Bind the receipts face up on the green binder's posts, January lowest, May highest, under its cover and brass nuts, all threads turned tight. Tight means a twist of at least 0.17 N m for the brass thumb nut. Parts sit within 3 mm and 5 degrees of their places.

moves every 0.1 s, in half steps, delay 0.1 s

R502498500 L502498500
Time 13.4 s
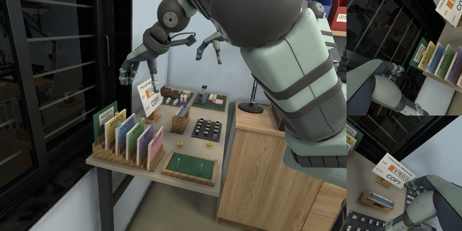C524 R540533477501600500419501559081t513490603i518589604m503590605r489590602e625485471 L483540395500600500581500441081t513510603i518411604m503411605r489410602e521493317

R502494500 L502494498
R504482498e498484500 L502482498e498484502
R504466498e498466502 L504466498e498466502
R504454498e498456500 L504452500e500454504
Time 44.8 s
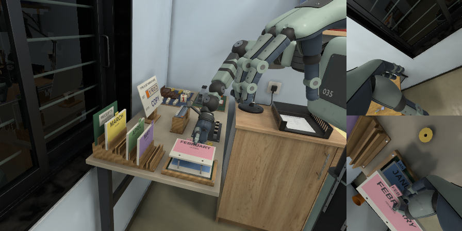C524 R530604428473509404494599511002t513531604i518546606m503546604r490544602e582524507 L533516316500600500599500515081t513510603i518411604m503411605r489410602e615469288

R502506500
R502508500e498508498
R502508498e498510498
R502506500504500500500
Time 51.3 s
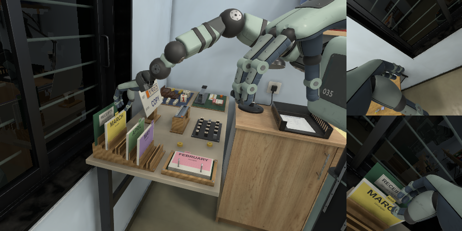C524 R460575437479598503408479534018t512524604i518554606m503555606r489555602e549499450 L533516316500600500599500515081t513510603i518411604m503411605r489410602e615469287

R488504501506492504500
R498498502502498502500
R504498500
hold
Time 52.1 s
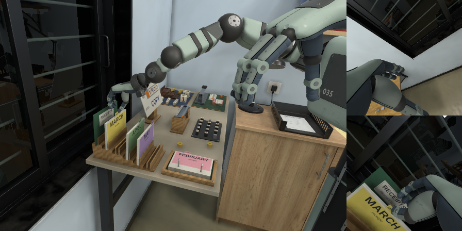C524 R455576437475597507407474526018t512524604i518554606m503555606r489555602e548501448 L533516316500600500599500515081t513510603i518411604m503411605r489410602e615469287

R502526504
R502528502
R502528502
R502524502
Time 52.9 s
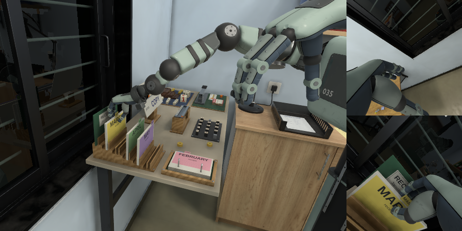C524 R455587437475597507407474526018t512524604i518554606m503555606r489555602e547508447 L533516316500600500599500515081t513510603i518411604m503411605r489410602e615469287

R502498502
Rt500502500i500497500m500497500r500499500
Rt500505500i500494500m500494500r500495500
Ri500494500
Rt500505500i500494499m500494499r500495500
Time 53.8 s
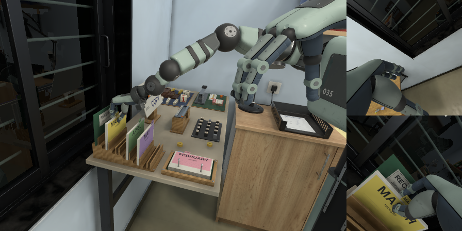C524 R455587437475597507407474526005t512529605i518546606m503546606r489547602e547509447 L533516316500600500599500515081t513510603i518411604m503411605r489410602e615469287

Rt502517493i499494496m501497497r501497499
Rt502518493i499492496
R504494502t502518493i500491496m500495498
R504480502m500494498r501496498
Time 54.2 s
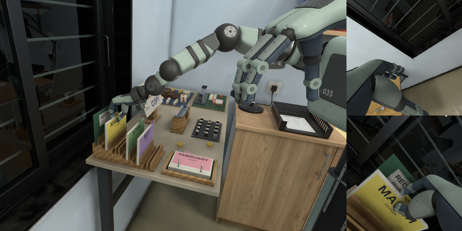C524 R455587437475597507407474526003t513531604i517546605m504547605r489547603e547509447 L533516316500600500599500515081t513510603i518411604m503411605r489410602e615469287

R502462502e502486506
R502436500
R502416500
R504408500
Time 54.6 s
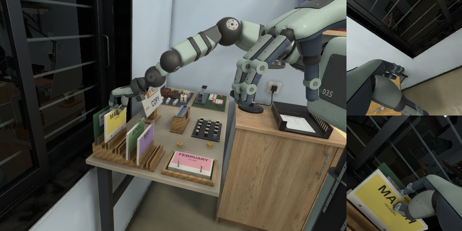C524 R455577437475597507407474526002t513531604i519546605m503545605r490545602e548504449 L533516316500600500599500515081t513510603i518411604m503411605r489410602e615469287

R506406502m500496498r500499500
R504406502
R502408500
R504408500
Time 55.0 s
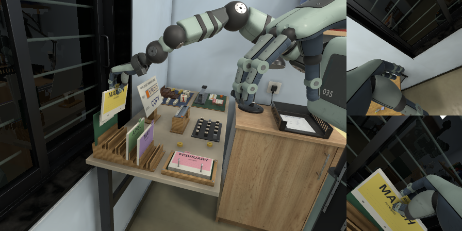C524 R455558437475597507407474526002t513531604i519546605m503545605r490545602e551492450 L533516316500600500599500515081t513510603i518411604m503411605r489410602e615469288

R510414503496504498500
R528444505486510491500
R544480506477516487500
R552508511473520487500
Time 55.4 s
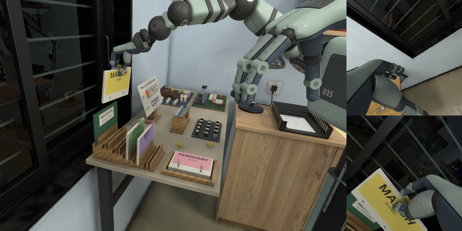C524 R459543437479598502408480532002t513531604i519546605m503545605r490545602e555484450 L533516316500600500599500515081t513510603i518411604m503411605r489410602e615469288

R552524511471520484500
R550530511471520484500
R550530509471520484500
R552530509471520484500e505516550
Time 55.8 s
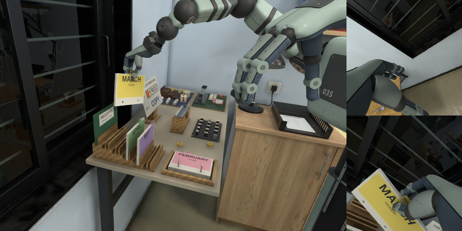C524 R470549439489598483413498549002t513531604i519546605m503545605r490545602e558482459 L533516316500600500599500515081t513510603i518411604m503411605r489410602e615469288

R552530509471520484500t500517493r500498499e507518552
R552532511471518486500e509516549
R552532509473518487500e512516547
R552530509473520485500
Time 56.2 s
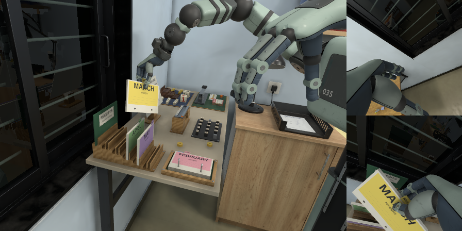C524 R481556440495593463421519559002t513531604i519546605m503545605r490545602e560484471 L533516316500600500599500515081t513510603i518411604m503411605r489410602e615469287

R552532509471520484500
R552532507471520484500
R552532509471520484500
R554532509471518484500
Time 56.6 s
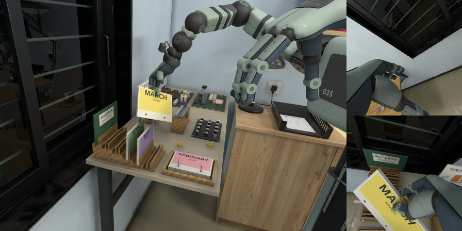C524 R491562440498583445434540564002t513531604i519546605m503545605r490545602e564488482 L533516316500600500599500515081t513510603i518411604m503411605r489410602e615469287

R554534507471518486500
R552536507471520486500
R552536507473520485500
R552538505473520485500
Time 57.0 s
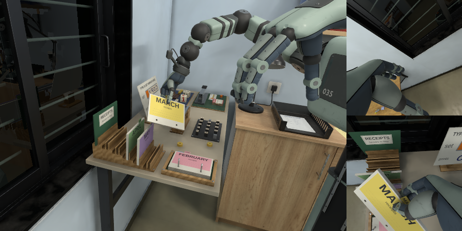C524 R502570441496570428449560561002t513531604i519546605m503545605r490545602e570495493 L533516316500600500599500515081t513510603i518411604m503411605r489410602e615469287

R552542503471518484500
R552546503471518486500
R552548503471520486500
R552552501471520484500
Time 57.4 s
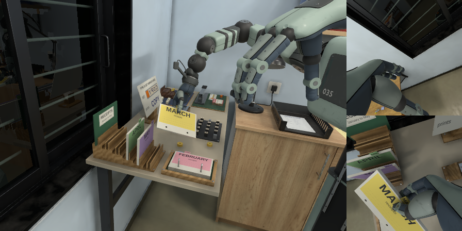C524 R513579442492554416465577553002t513531604i519546605m503545605r490545602e577504502 L533516316500600500599500515081t513510603i518411604m503411605r489410602e615469288

R552556501471520484500
R550560499473518487500
R550562497473518487500
R552564497471520484500
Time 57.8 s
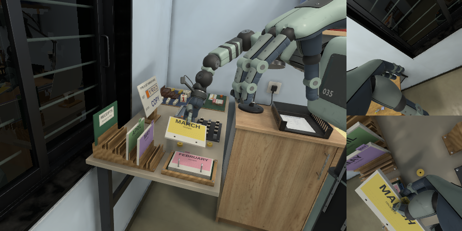C524 R523591441484536408481590539002t513531604i519546605m503545605r490545602e585513509 L533516316500600500599500515081t513510603i518411604m503411605r489410602e615469288

R550560497473518487500
R540548496479516489500
R528534497484510493500t499517493i498490496
R516516499492506496500
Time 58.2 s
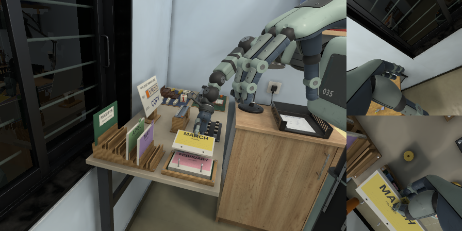C524 R532602440474521406494597523002t513531604i519546605m503545605r490545602e589520511 L533516316500600500599500515081t513510603i518411604m503411605r489410602e615469288

R508504498
R502498498
hold
hold
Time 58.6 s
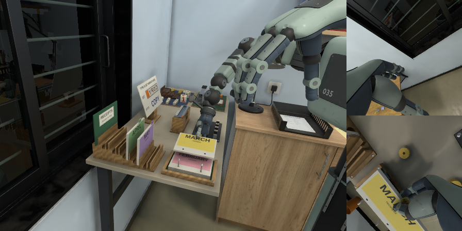C524 R533604440473520406496598521002t513531604i517546605m503545605r490545602e589521511 L533516316500600500599500515081t513510603i518411604m503411605r489410602e615469288

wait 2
R502498496
hold
R502498498
hold
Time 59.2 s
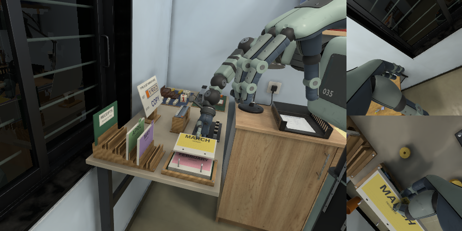C524 R533604440473520406496598521002t513531604i517546605m503545605r490545602e589521511 L533516316500600500599500515081t513510603i518411604m503411605r489410602e615469288

hold
R499496490494500502500
R497494480490502503500
R495496472490502503500
R494498468494502504500
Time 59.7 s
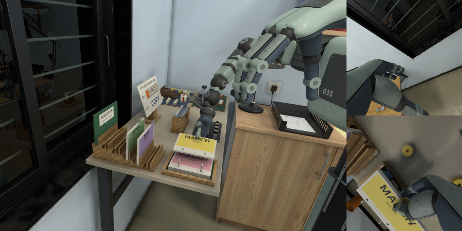C524 R533603438473516405495598518002t512531604i517546605m503545605r490545602e588522511 L533516316500600500599500515081t513510603i518411604m503411605r489410602e615469288

R492500466496500502500
R494500466
R496500470
R497500476
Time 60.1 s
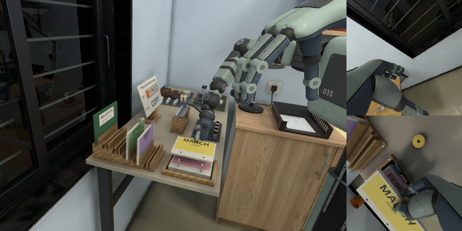C524 R531603431472512405494599514002t512531604i517546605m503545605r490545602e583522508 L533516316500600500599500515081t513510603i518411604m503411605r489410602e615469288

R499500486
hold
hold
hold
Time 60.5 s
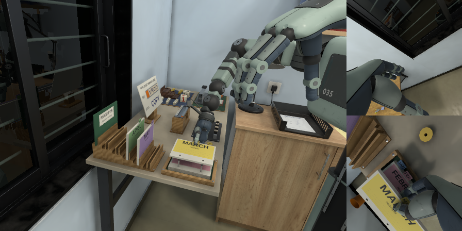C524 R530604428472512405494599514002t512531604i517546605m503545605r490545602e580523506 L533516316500600500599500515081t513510603i518411604m503411605r489410602e615469288

hold
hold
hold
R502498502
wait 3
R502500498
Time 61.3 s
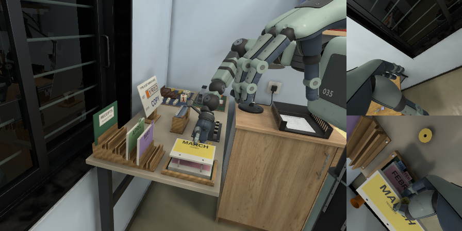C524 R530604428472512405494599515002t512531604i517546605m503545605r490545602e580523506 L533516316500600500599500515081t513510603i518411604m503411605r489410602e615469288

R502502496
hold
R502502498502502502500
R502504500
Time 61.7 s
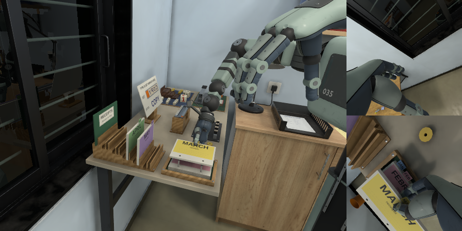C524 R530604428472512405494599515002t512531604i517546605m503545605r490545602e580523506 L533516316500600500599500515081t513510603i518411604m503411605r489410602e615469288

R502506500500500500500
R502506498
R502506498
R502506500502500500500
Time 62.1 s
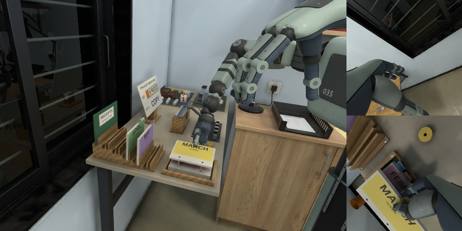C524 R530606427472513405494599515002t512531604i517546605m503545605r490545602e579523505 L533516316500600500599500515081t513510603i518411604m503411605r489410602e615469288

R502504500506500498500
R502502500512500497500
R502502498516500497500t499517493r499500500
R502502498516500497500e490494493
